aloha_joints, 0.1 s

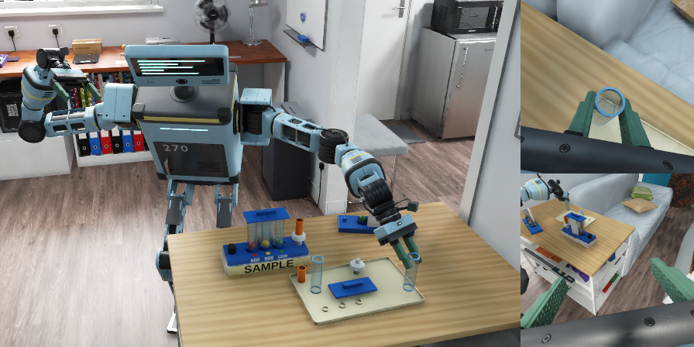R joints 65 75 39 132 -54 85 -2, 306 -296 422, 58 70 -42, 81 -53 25, 110. L joints 119 59 -89 43 -116 47 36, 676 731 118, 54 48 -69, 66 -75 0, 31. Torso joints 337. Base. Camera 1865 409 975, -89 -7 -46, -9 100 1
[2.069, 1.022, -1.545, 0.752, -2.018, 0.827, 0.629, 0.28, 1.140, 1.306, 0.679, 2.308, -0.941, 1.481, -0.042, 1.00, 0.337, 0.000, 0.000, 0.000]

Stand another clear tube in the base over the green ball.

[2.094, 1.149, -1.573, 1.038, -2.148, 0.931, 0.857, 0.23, 1.140, 1.305, 0.680, 2.308, -0.941, 1.481, -0.042, 1.00, 0.337, 0.000, 0.000, 0.000]
